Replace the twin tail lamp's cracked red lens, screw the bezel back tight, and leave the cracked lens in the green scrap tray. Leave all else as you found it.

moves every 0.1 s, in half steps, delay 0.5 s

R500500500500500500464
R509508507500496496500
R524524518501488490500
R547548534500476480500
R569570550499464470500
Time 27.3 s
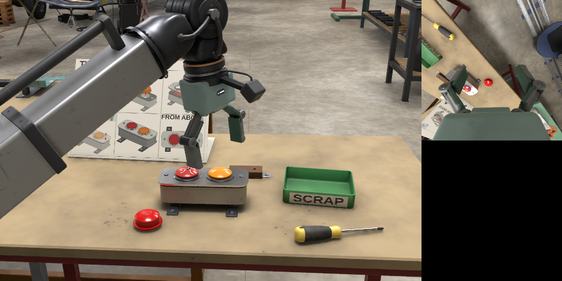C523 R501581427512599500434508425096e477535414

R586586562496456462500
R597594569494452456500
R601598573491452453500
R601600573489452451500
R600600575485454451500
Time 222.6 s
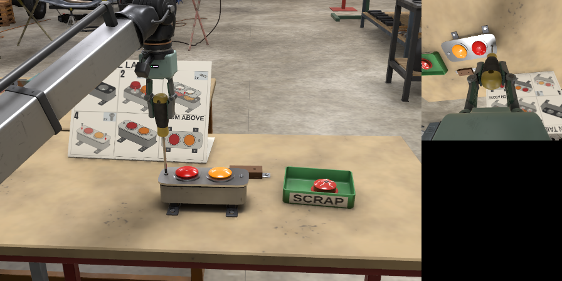C523 R471589506500600500409500542031e458541485

R499506506500658500500
R501506506500658500500
R503506506500658500500
R505506506500658500500
R505506506500658500500
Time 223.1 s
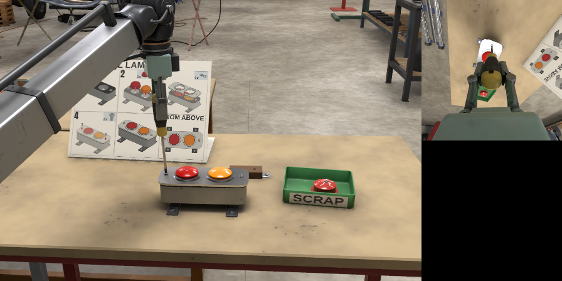C523 R470589506500600500495500600031e458541486

R504506504500658500500
R504506502500650500500
R504506502500610500500
hold
hold
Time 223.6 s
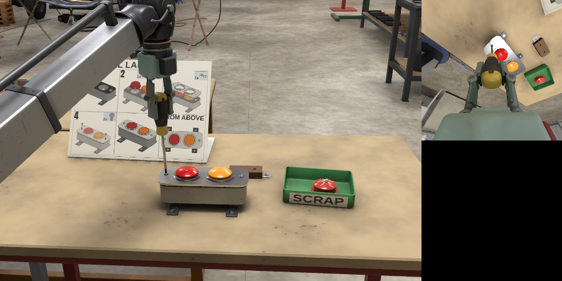C523 R470589508500600500586500550031e458541488

R500506500500508500500
hold
hold
hold
R500498500
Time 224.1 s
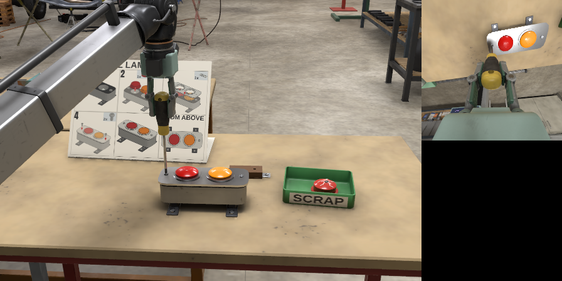C523 R471589508500600500597500474031e459541488

R500490500500494500500
R498488500500452500500
R496490498500406500500
R494496499500368500500
R494500499500352500500
R496498496500346500500
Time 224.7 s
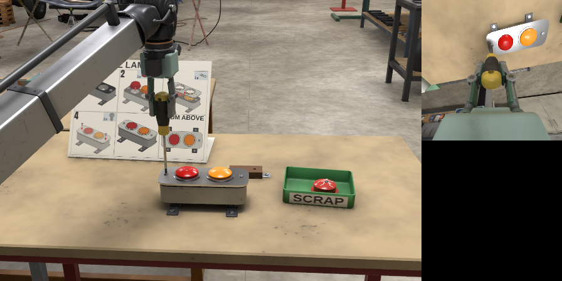C523 R471589508500600500596500472031e459540488

R496498496500344500500
R498500496500344500500
R497500494500344500500
R499500494500344500500
R501500494500344500500
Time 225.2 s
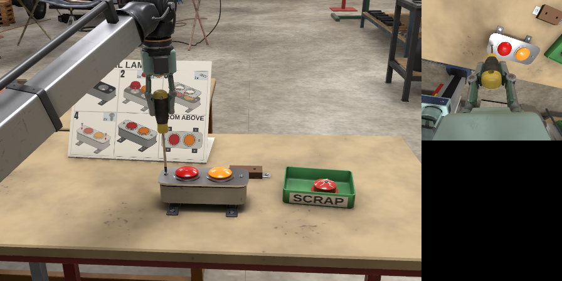C523 R470588508500600500590500543031e458539487

R501500494500344500500
R504500496500344500500
R504500496500346500500
R506498497500346500500
R506500497500344500500
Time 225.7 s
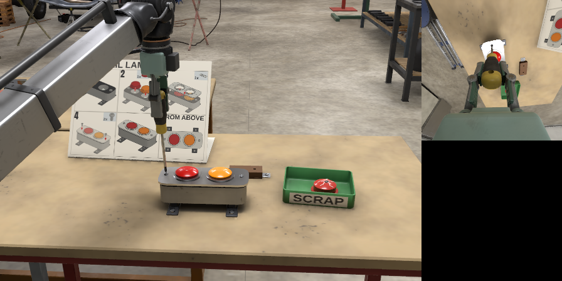C523 R470588507500600500504500600031e458539486

R506498499500344500500
R506500499500344498500
R506500501500344498500
R504500502500344498500
R504500504500344500500
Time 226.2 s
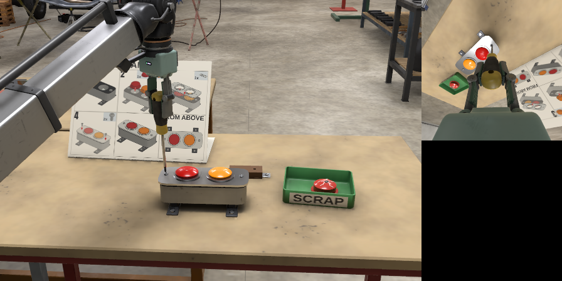C523 R471588506500600500413500550031e459539486

R503500506500344500500
R503500506500352500500
R502508504500392500500
R500514502500448500500
R500514498500526500500
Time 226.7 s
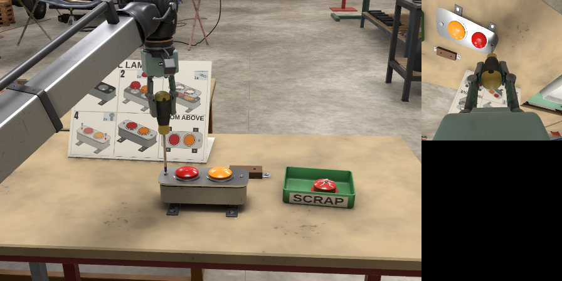C523 R472588506500600500416500446031e459539486

R500508496500590500500
R497506494500632500500
R498506496500650500500
R496506496500656500500
R496506496500658500500
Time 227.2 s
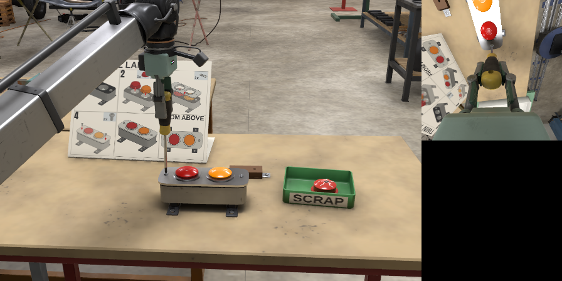C523 R472589507500600500477500403031e460541486

R494506499500658502500
R494506501500658502500
R494506501500658502500
R494506503500658502500
R494506503500658502500
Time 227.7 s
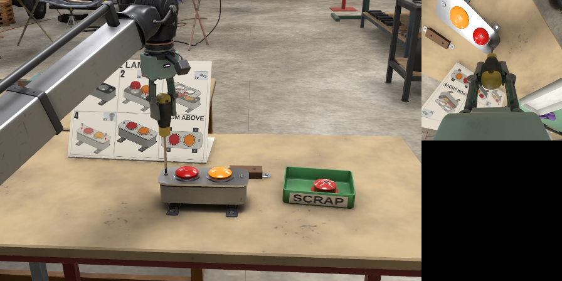C523 R472589506500600500410501457031e459541485

R494506505500658502500
R497506506500658502500
R497506506500658502500
R499506506500658502500
R499506506500658500500
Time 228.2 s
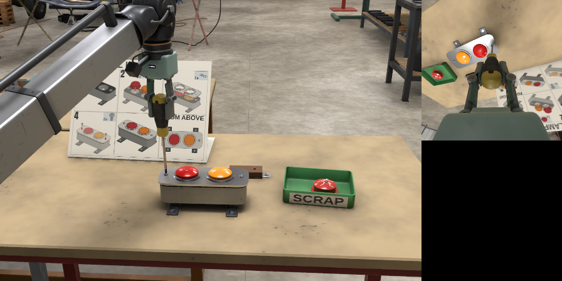C523 R470589506500600500421500561031e458541485

R501506506500658500500
R503506506500658500500
R505506506500658500500
R505506506500658500500
R504506504500658500500
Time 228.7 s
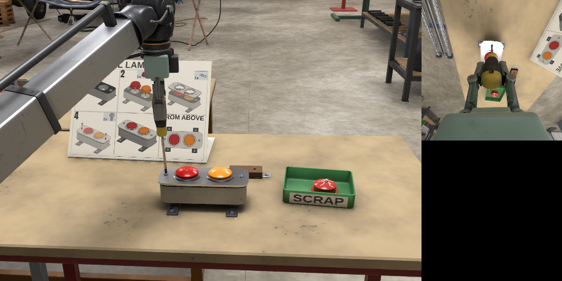C523 R470589507500600500517500599031e458541487

R504506502500650500500
R504506500500608500500
R502506500500562500500
hold
hold
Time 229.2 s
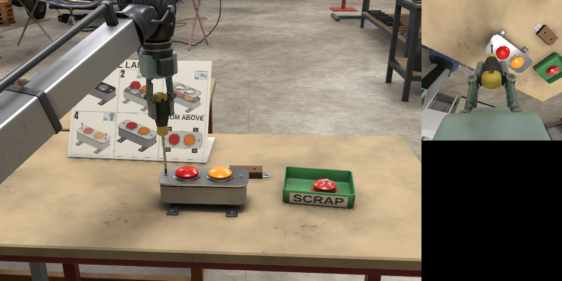C523 R471589508500600500595500530031e459541488

hold
hold
R500498500
R500490500500492500500
R498488500500452500500
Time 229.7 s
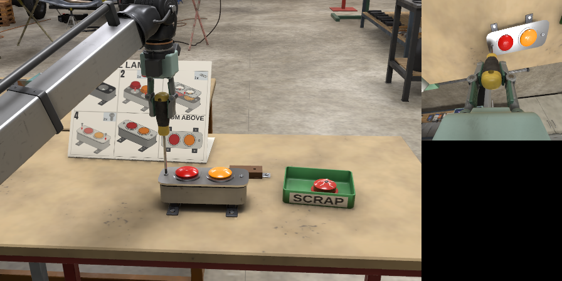C523 R471589508500600500596500473031e459541488

R496490500500406500500
R494496499500368500500
R494500499500352500500
R496498496500346500500
R496498496500344500500
R498500496500344500500
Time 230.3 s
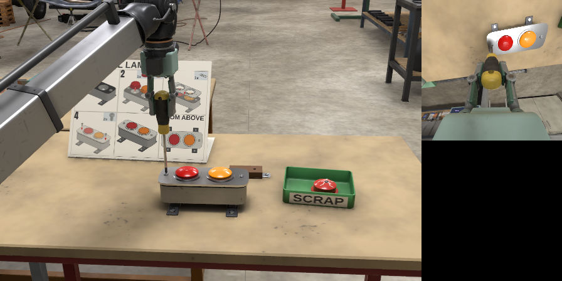C523 R471588508500600500600500493031e459539488

R497500494500344500500
R499500494500346500500
R501500494500346500500
R501500494500344500500
R504500496500344500500
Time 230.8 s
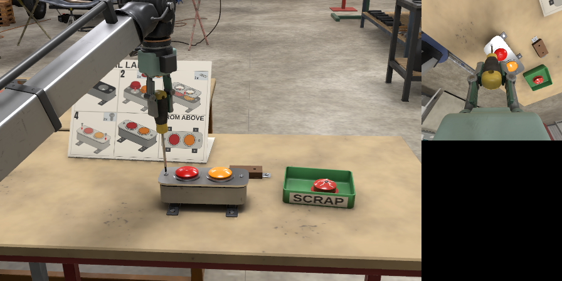C523 R470588507500600500555500584031e458539487

R504498496500344500500
R506498497500344500500
R506500497500344500500
R506500499500344498500
R506500499500344498500
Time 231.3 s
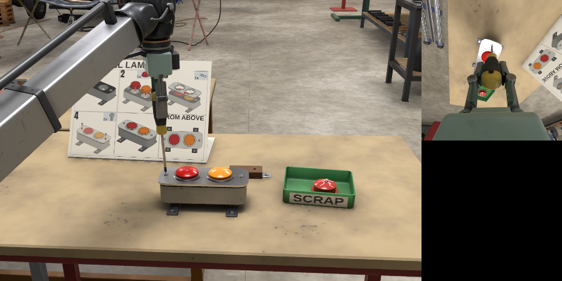C523 R470588506500600500452500587031e458540486

R506500501500344498500
R504500504500344500500
R504500504500344500500
R502500504500344500500
R502500504500352500500
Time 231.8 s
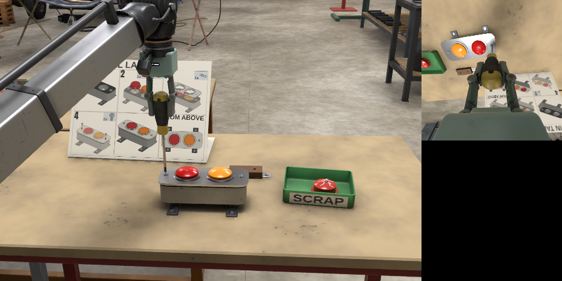C523 R471588506500600500400500497031e459539486

R500508504500394500500
R500514502500448500500
R500514500500522500500
R500508496500582500500
R498506496500622500500
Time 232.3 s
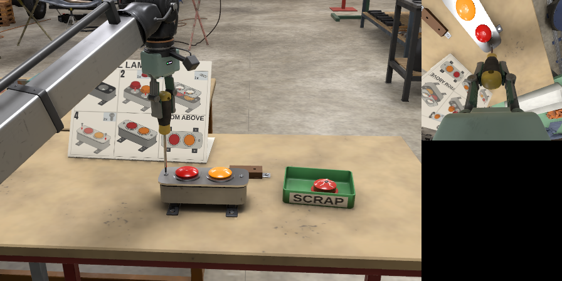C523 R472588506500600500456500410031e460539486

R498506496500638500500
R496506496500644500500
R496506496500646502500
R496506498500646502500
R496506498500646502500
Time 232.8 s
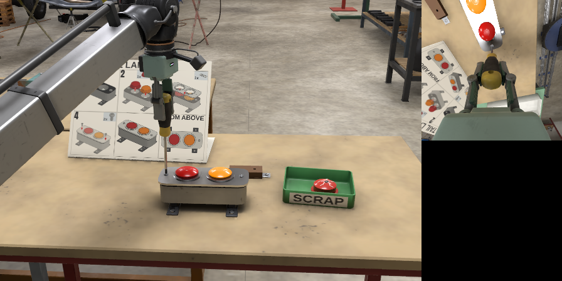C523 R472589506500600501446501416031e460541486

R494506501500646502500
R494506503500646502500
R494506503500646502500
R494506505500646502500
R496506504500646502500
